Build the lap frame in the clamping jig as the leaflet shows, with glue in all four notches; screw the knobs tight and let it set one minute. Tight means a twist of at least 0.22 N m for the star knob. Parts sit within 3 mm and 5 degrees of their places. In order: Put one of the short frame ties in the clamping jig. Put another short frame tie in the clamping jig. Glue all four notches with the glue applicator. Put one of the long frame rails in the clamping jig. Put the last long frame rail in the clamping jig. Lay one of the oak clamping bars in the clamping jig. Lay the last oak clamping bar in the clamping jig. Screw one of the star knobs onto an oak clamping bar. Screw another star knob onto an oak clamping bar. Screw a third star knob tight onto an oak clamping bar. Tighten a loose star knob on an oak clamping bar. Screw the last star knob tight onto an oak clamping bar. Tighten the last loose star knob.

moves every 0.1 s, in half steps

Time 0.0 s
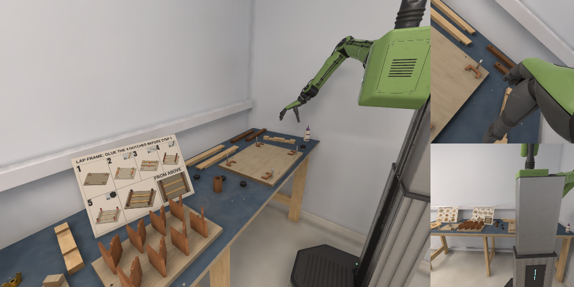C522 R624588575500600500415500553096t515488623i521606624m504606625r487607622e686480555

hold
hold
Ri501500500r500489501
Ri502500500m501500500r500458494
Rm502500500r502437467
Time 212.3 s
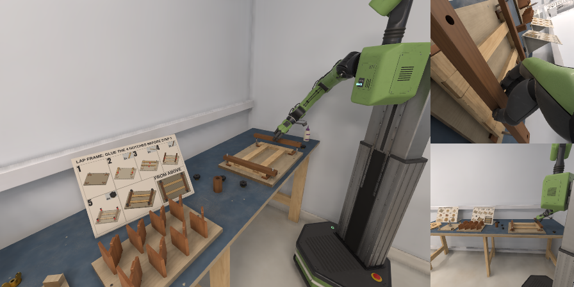C522 R600617561459585533437500422026t515526624i523568625m506568625r490543556e685535598

R497500498
R501500496497500501500
R502502497
R503504499499500502500
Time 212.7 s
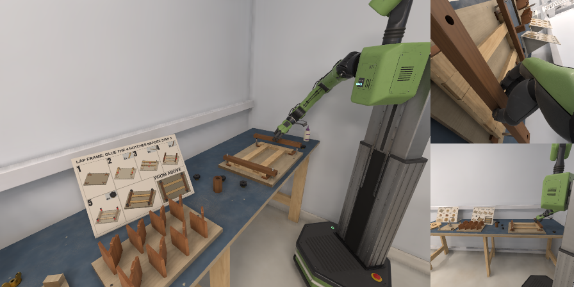C522 R600617560458585532437498422026t515526624i523568625m506568625r490543556e686536598

R500504500
hold
hold
hold
R500508500e496508502
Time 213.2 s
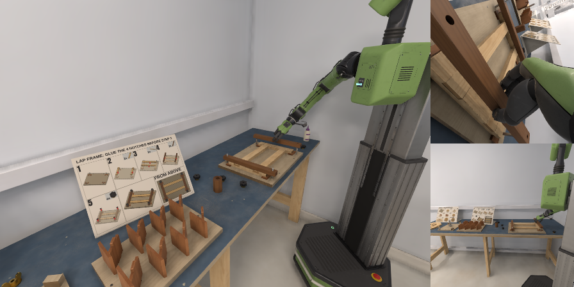C522 R600618560458585532437498422026t515526624i523568625m506568625r490543556e686537597

R500524500e497524501
R501538498e501540498
R499540497e497540501
R498528499t500522493i499488496e496528502
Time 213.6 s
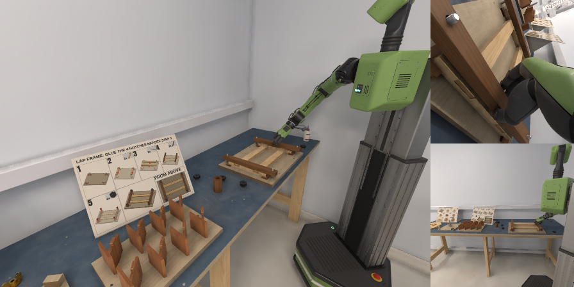C522 R600626560458585532437498422026t515526624i523568625m506568625r490543556e687543597

Re496512502
hold
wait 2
R501498498t501520494i499489497m500491497
Rt500509498i500495499m500496499
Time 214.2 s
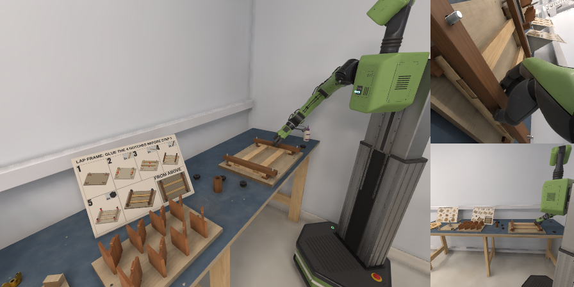C522 R600626560458585532437498423027t514526624i524568625m506568625r490543556e686545597

R500498500501500498500t500499500i500501500m500501500
R500498500t500498500i500502500m500502500
R498498499t500498500i500503500m500503500
R498498499t500497500i500504500m500504500
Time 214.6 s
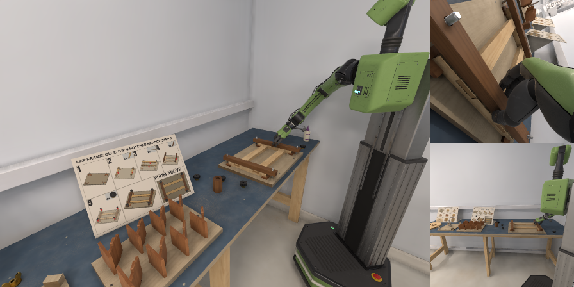C522 R600626560458585533437498423033t514523624i524571625m506571625r490543556e686544597

R500498500t500493500i500506500m500506500r500499503
Rm500505500r500498506
Rt501496500r500498506
Ri500501500r500499506
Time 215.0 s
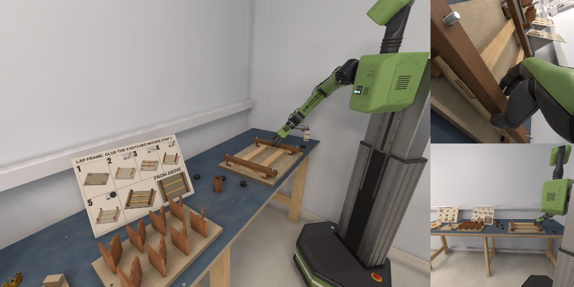C522 R600625560458585533437499423044t514517624i524576625m506576625r490541561e685544598

Ri500501500
R500492500r500500503e496490502
R500478500e496476502
R501462498e496460502
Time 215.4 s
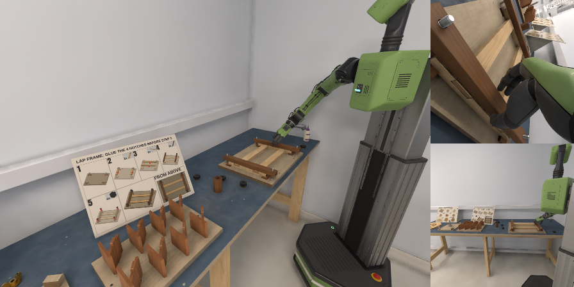C522 R600622560459585533437499423045t515517624i524577625m506577625r490540566e685542598

R501450498e492448504
R501440498500500500500e484436509
R502444501e488442507
R502450501e496450502
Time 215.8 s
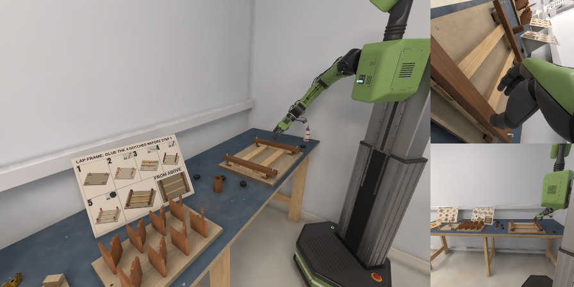C522 R600611560460585533437500422045t515517624i524577625m506577625r490540566e683530599

R503452502e500454500
R503452502e500456500
R502454501e503458499
R502462501e511466495
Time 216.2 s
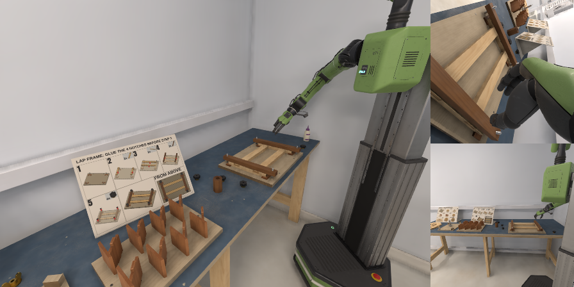C522 R600601560459585533437500422045t515517624i524577625m506577625r490540566e683520599

R503474499e513480492
hold
R500498500
hold
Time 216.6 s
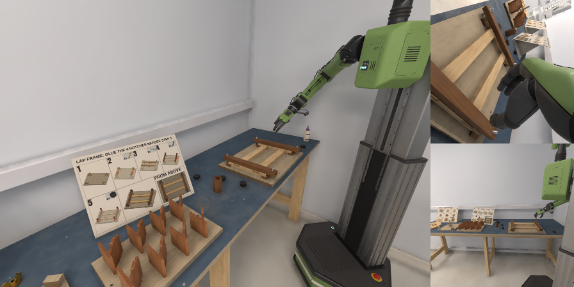C522 R600599560459585533437499423045t515517624i524577625m506577625r490540566e685517598

hold
hold
R494502508497510501500t500498500i500502500m500502500
R487506520496522499500
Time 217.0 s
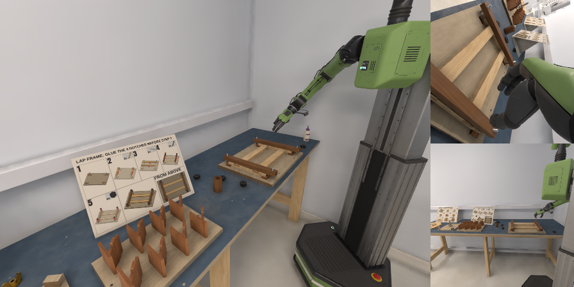C522 R599600562461586534433498426047t515516624i524578625m506578625r490540566e685518598

R479510531493532500500
R471514539490540500500
R468516544490546500500
R467516545489548502500
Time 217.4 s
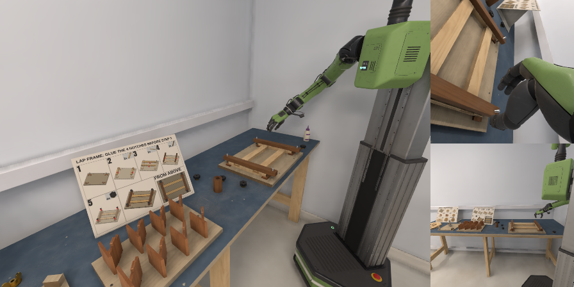C522 R594603571471588538414494449048t515515624i524578625m506579625r490540566e686525594

R469514542489544502500
R475512534492536502500
R485508519497522501500
hold
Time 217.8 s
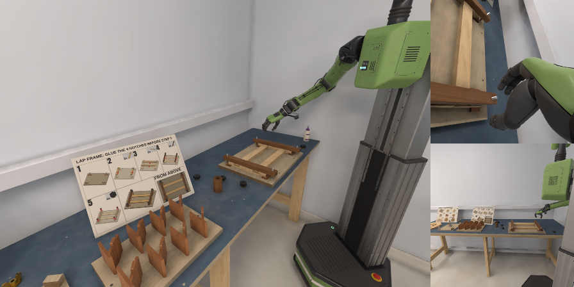C522 R590605577479590539405491470048t515515624i524578625m506579625r490540566e686532590

hold
hold
hold
hold
B500500506
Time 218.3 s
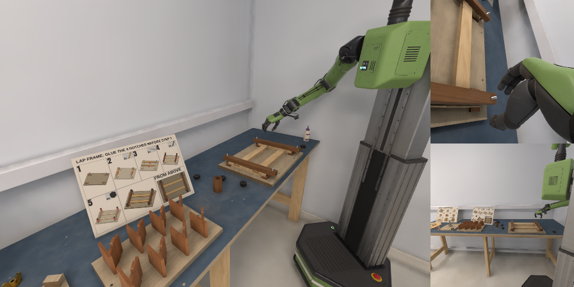C522 R590605576479590539405491469048t515515624i524578625m506579625r490540566e686533590

B500500516
B500500529
B500500541
R497500498 B500500552
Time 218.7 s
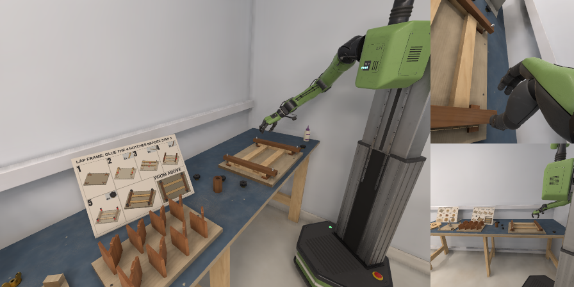C522 R582605566475590537409491461048t515515624i524578625m506579625r490540566e677533589

B500500561
B500500568
B500500574
R500498497 B500500578
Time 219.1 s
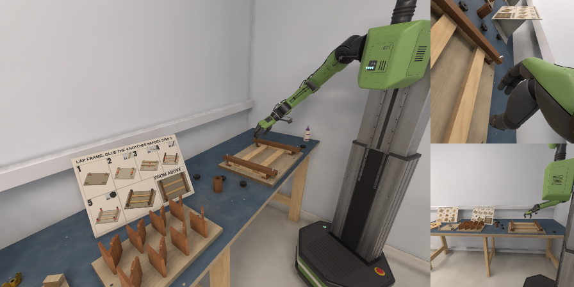C522 R566605541468590531419491443048t515515624i524578625m506579625r490540566e657533583

B500500579
B500500579
B500500578
B500500574
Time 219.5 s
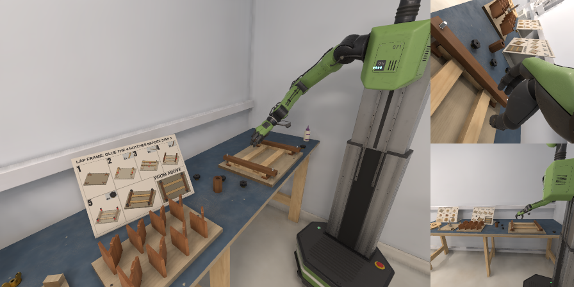C522 R556605513463590524432491427048t515515624i524578625m506579625r490540566e634533571

B500500568
B500500559
B500500550
R501500502 B500500540
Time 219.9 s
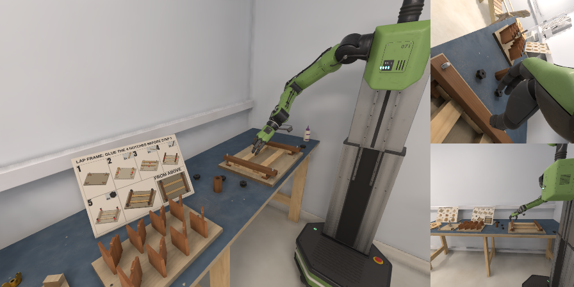C522 R553605487459590517446491416048t515515624i524578625m506579625r490540566e619533558

B500500529
B500500517
R499500502 B503500506
B514500500
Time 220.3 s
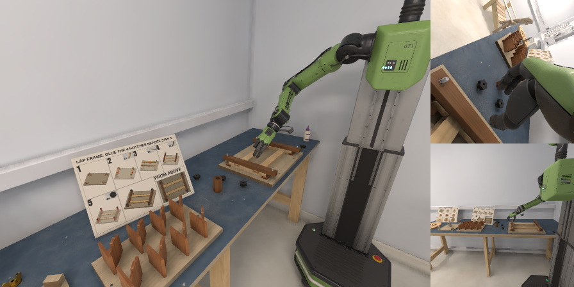C522 R552605479458590514451491413048t515515624i524578625m506579625r490540566e614533553

B529500498
R497502495500500498500 B540500499
B541500499
B533500499
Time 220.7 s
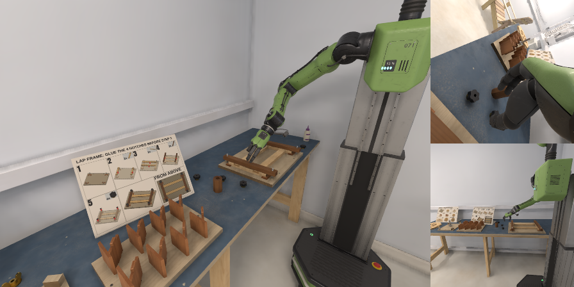C522 R541605466459590514451491413048t515515624i524578625m506579625r490540566e604532543

B517500499
hold
hold
hold
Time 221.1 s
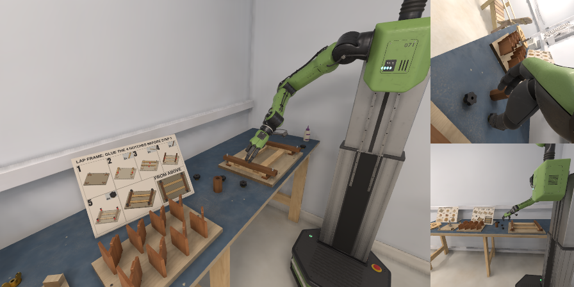C522 R541605466458590514451490414048t515515624i524578625m506579625r490540566e602532540

hold
hold
hold
hold
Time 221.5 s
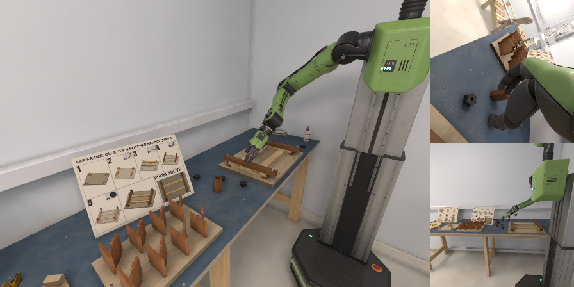C522 R540605465459590514451491414048t515515624i524578625m506579625r490540566e602532540

R502498501
hold
hold
R495506497495510497500
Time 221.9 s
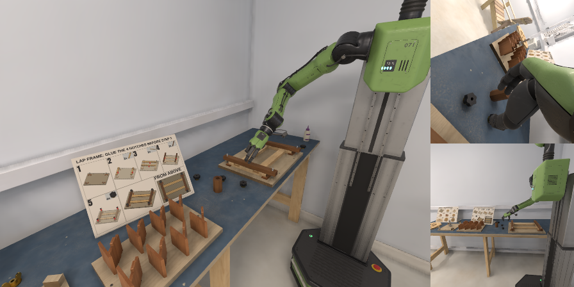C522 R540605465459590514450491414048t515515624i524578625m506579625r490540566e602532540

R493512498490522494500
R488518495487534491500
R484522492483542488500
R481526488480550484500
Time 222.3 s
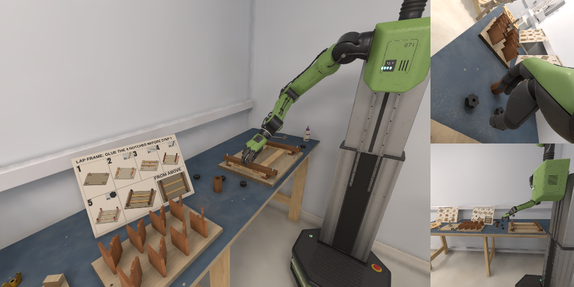C522 R538610464470594513428487432048t515515624i524578625m506579625r490540566e605540535

R478528487480552484500
R478528485482552484500
R478528487484552483500
R480528486484552483500
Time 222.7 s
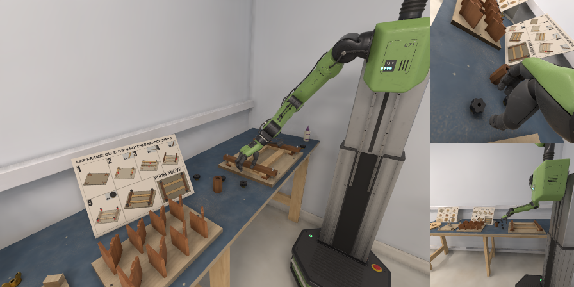C522 R534616461486599509407490466048t515515624i524578625m506579625r490540566e607550524

R482528486484552483500
R485524487486546485500
R487518489489538488500
R490512492494528491500
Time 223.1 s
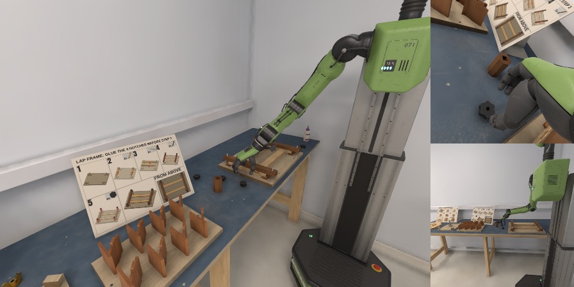C522 R532621458497600502400497495048t515515624i524578625m506579625r490540566e607556513

R493510496496522493500
R496504499497512497500
hold
hold
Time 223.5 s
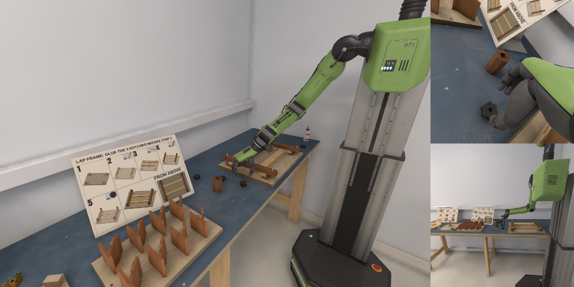C522 R531622458500600500400500505048t515515624i524578625m506579625r490540566e606558510

R500502502
R500506502500498500500
hold
hold
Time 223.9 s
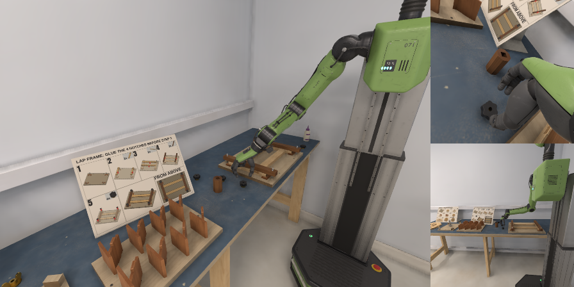C522 R531623458500600500400500504048t515515624i524578625m506579625r490540566e606558510

hold
R500504500
R500518500e500518500
R500534500e500536500
R502546500e500546500
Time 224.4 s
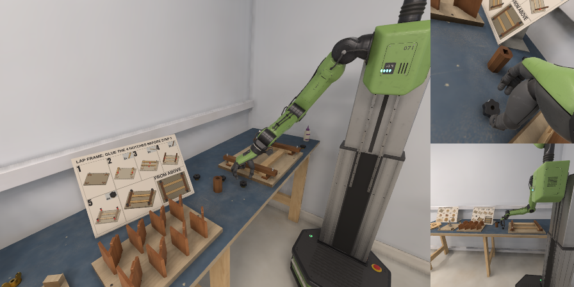C522 R531627458500600500400500504048t515515624i524578625m506579625r490540566e606561510

R500546498e500546500
R502538500e500542500
R502520500e500524502
hold
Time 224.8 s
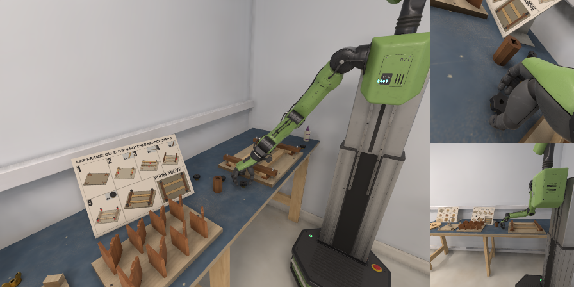C522 R531635458500600500400500504048t515515624i524578625m506579625r490540566e606569510

hold
hold
hold
Rt500505500i500495500m500495500
hold
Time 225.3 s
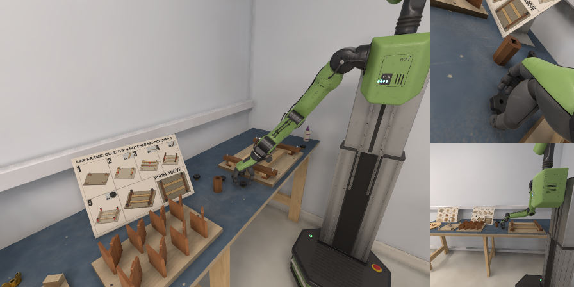C522 R531635458500600500400500504046t515516624i524577625m506577625r490540566e606569510

Rt500505500i500495500m500495500
Rt500504500i500496500m500495500
Rt500503500i500496500m500495500
Rt500503500i500496500m500495500
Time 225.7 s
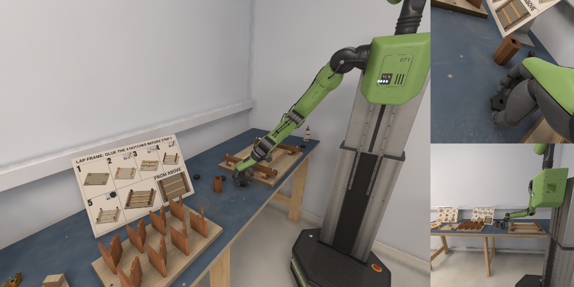C522 R531635458500600500400500504035t515521624i524572625m506571626r490540566e606569510

Rt500504500i500496500m500494500
Rt500499500i500496500m500500499
Rt500501500i499500500m500498499
Rt501509498i499498499m500496498r500500499
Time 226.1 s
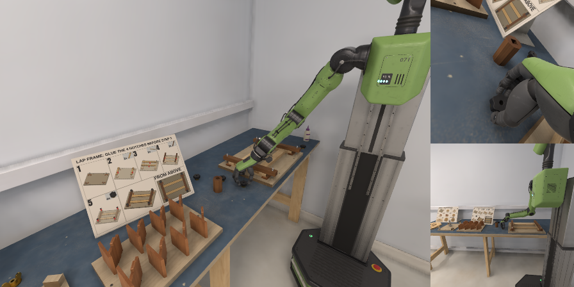C522 R531635458500600500400500504033t515521624i524568625m506569625r490540566e606569510

Rt501516497i499495499m500493498r500500497
Rt501519495i499493498m500491497
Rt501517496r500500497
Ri499492498m500490497r500500497
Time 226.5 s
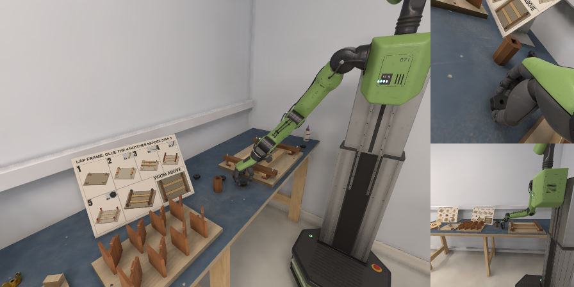C522 R531635458500600500400500504030t515524624i523568625m506568625r490540562e606569510

hold
Rt501514497i500494499m500491498r500500497
Rt500511498i500495499m500493498
R500494500r500501497
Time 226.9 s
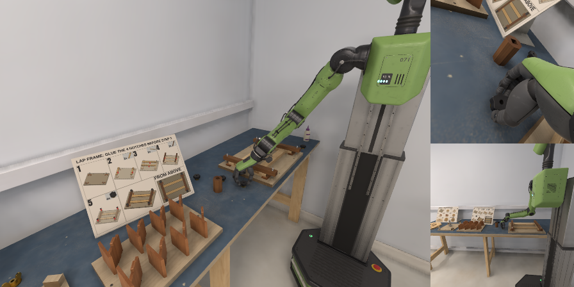C522 R531635458500600500400500504030t515523624i524568625m507568626r490540559e606569510

R503476503501496504500
R509450504500492508500r500501498
R516424506495484515500
R524410505491474521500
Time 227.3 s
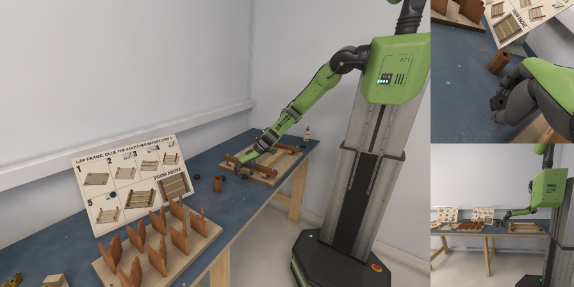C522 R533622459491600498400491496030t515523624i524568625m507568626r490542556e606565518

R534406496489462521500t501514497m499492497r500502499
R546414487488454517500t502516497i499494499m499491497
R561426479492448510500t502517496i499493498m499490497
R573438478499446502500
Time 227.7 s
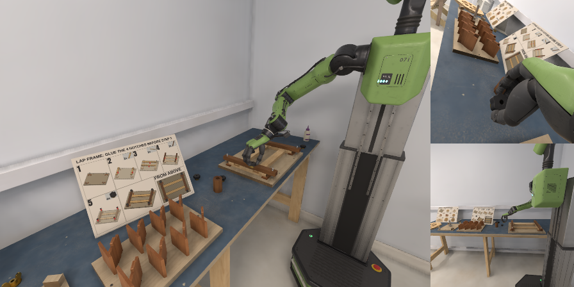C522 R541606456483598488407480468030t515523624i524568625m506568626r490543556e599545537

R582448482508448498500t501517496
R585466494515456494500m500491497
R578508525518474490500
R568544552517492484500
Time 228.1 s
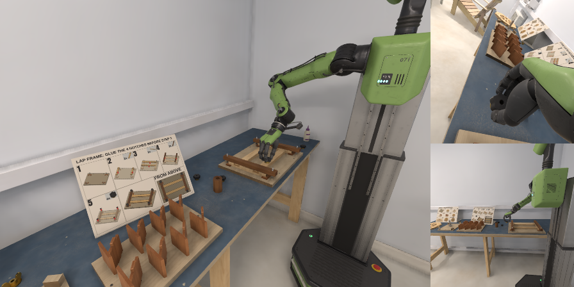C522 R558600456490599492421487440029t515523624i524568625m506568626r490544555e590525542

R553552559513504485500
R541544552509508487500
R530534540508508490500
R521524528t500512497i499496499m500493497
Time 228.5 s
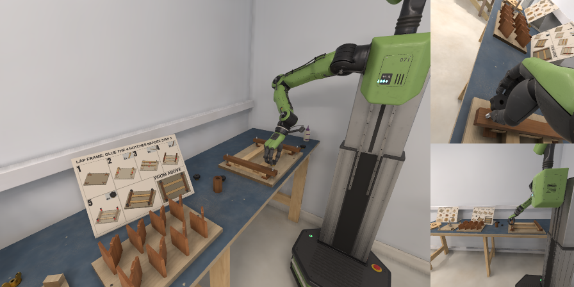C522 R569611467500600500418499443029t515523624i524568625m506568626r490544555e595527546

R512514516503502497500
hold
Rm500493498
hold
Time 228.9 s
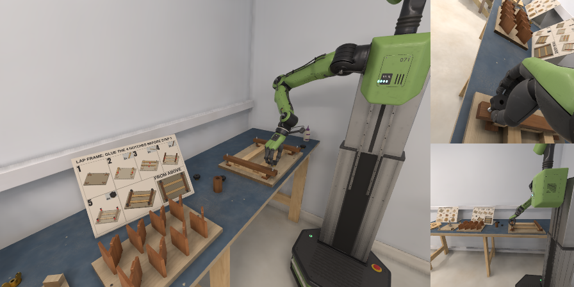C522 R570612468501600501417501444030t515523624i524568625m506568625r490544555e597527547

R500500500500498500500
R500502500500490500500
R500506500502482501500
R500508500503480503500
